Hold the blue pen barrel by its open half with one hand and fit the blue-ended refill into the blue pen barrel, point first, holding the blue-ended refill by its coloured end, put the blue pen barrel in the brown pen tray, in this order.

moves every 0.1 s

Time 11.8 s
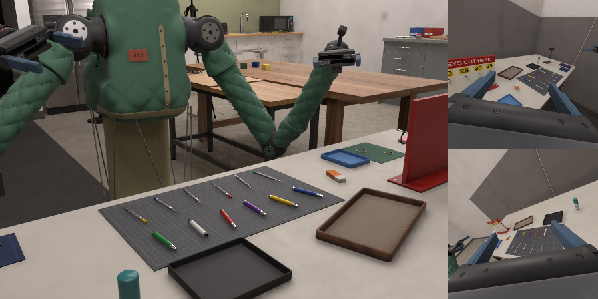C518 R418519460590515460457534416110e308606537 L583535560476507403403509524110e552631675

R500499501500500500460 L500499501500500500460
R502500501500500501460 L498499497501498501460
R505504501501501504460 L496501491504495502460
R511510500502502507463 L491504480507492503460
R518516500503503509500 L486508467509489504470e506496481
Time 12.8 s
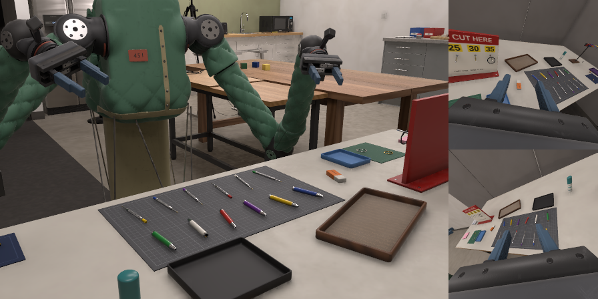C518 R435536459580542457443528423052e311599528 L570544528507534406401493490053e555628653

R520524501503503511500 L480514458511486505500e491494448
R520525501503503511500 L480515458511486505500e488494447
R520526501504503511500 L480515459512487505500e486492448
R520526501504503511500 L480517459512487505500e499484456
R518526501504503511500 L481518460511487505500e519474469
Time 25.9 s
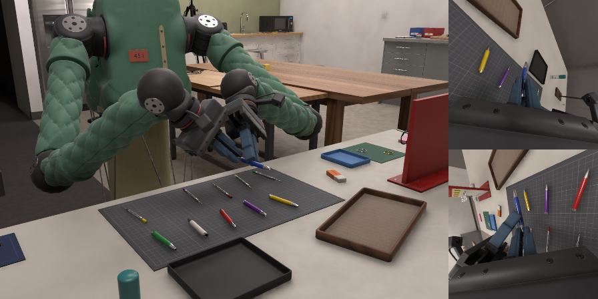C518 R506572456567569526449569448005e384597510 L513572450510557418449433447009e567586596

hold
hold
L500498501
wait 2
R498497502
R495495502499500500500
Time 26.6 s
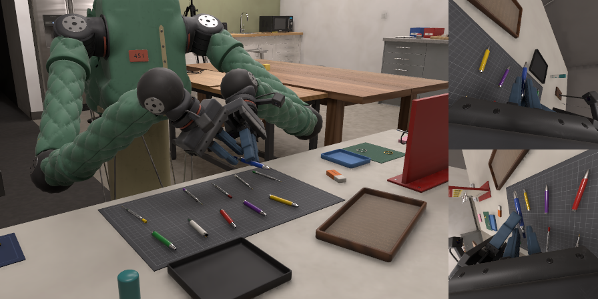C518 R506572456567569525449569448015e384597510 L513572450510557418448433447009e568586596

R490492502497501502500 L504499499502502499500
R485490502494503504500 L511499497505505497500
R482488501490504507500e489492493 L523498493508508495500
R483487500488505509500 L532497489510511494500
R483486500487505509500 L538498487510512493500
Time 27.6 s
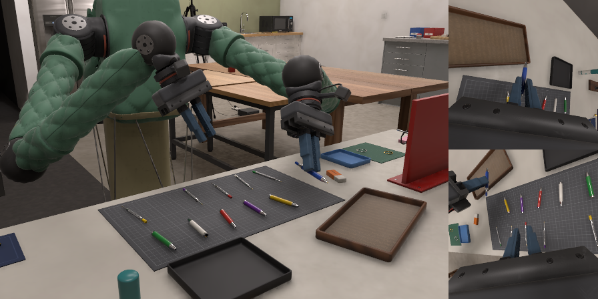C518 R490560456546587484426528439015e369585501 L544573439501578437420463453009e577563591

R487483499487505510500e491474486 L539505487509511490500
R490486500488505509500e488470485 L539507487508511490500
R492489499490504507500e489474488 L538511487507511490500
R495493500494502505500e494481492 L535515489507511490500
R498496500497501502500e498490496 L528519492507512489500
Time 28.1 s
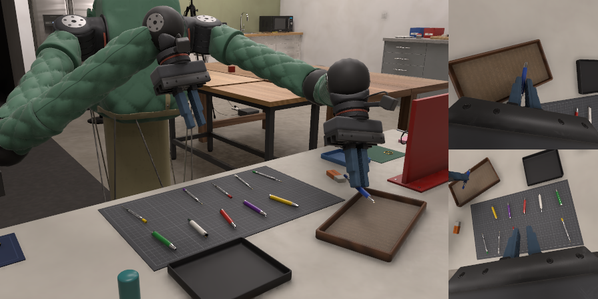C518 R485554455531588463419504442015e362571495 L565580431504586449406485468009e576553584

L519521495506511489500
L510516498504508491500
L503510500502505494500
L500509502
L499510502499500499500
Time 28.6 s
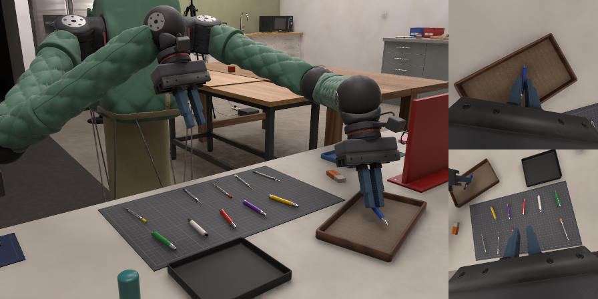C518 R485554454531587462419503442015e362570494 L571589430509589455402500481009e574552581

L500510501493500499500
L500509501488500498500
L500506502487500498500
L499504502488500498500
L499501501492500498500
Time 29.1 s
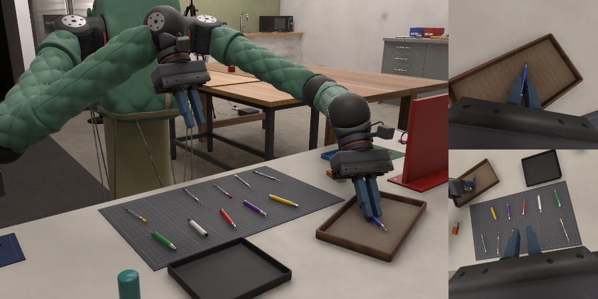C518 R485554454531587462419504442015e362570494 L570594430512579439402500481009e578560589

hold
hold
R499499501 L499500500500500500515
hold
hold
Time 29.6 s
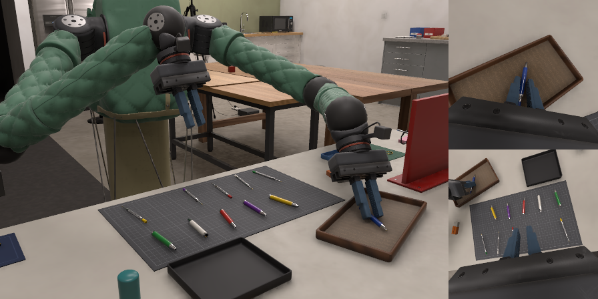C518 R485554455531587462419504442015e362570494 L571594430513577437402501480024e578561590

R500498501 L499499501
hold
hold
hold
L499493501
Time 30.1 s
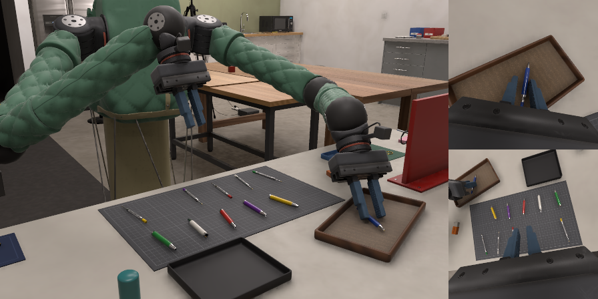C518 R485554455531587462419504442015e362570494 L571594430513577437402501480024e578561591

L499486502
L499473505
L498463508
L498457511
L497459513
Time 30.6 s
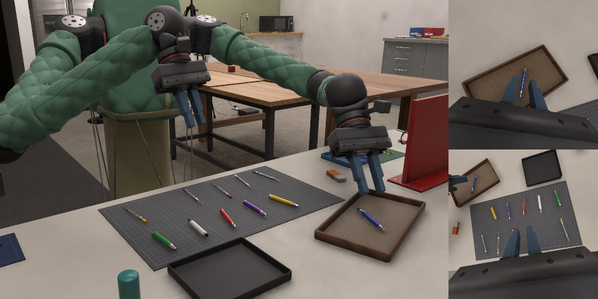C518 R485554455531587462419504442015e362570494 L570580433513577437402501481024e582555592

L498463512
L498471511
L498479509
L498487505
L498493502
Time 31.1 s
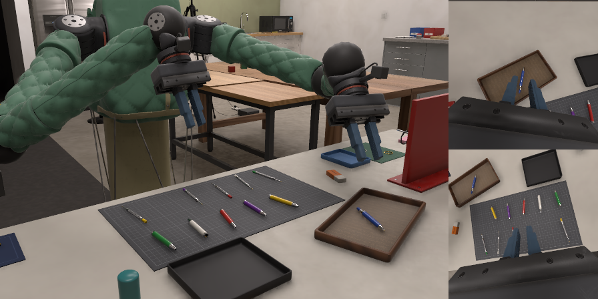C518 R485554455531587462419504442015e362570494 L569566437513577437402501481024e585550594

hold
hold
hold
hold
L500498501
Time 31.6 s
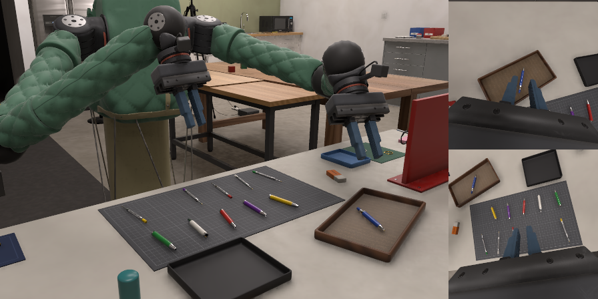C518 R485554455531587462419504442015e362570494 L569566437513577437402501481024e585550594

hold
hold
hold
hold
hold
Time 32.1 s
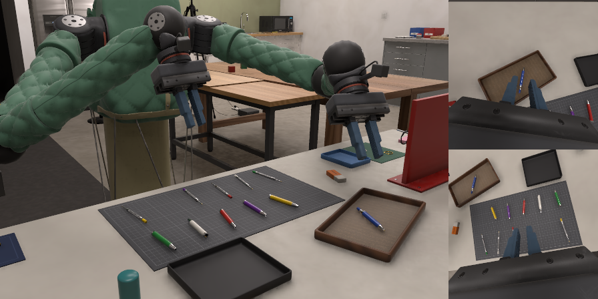C518 R485554455531587462419504442015e362570494 L569566437513577437402501481024e585550594

done
